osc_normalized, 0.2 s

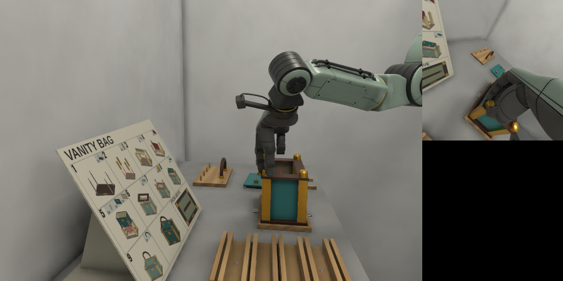R 626 200 156, 1 0 -100, 17 -98 0, 13, tips 16 39 148, 31 71 150, 8 71 149, -14 51 67. Base. Camera 616 1001 373, 18 -97 -18, -98 -18 -1

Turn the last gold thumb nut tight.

[0.002, 0.005, -0.005, 0.015, -0.005, 0.042, 0.76, -0.012, -0.038, 0.006, 0.006, 0.019, 0.006, 0.000, 0.013, 0.007, 0.000, 0.000, 0.000, 0.000, 0.000, 0.000]
